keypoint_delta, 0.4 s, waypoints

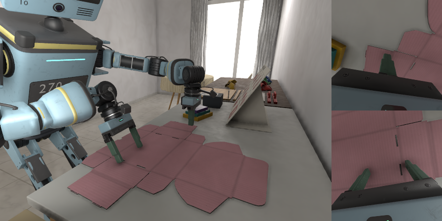R -122 313 556, 41 89 -20, -45 0 -89, 99. L 110 291 763, -1 100 1, -44 0 -90, 0. Base. Camera 331, 0 30 96, 100 0 0

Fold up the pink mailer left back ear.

R470511506491502513506502506 L501501499 B500500500
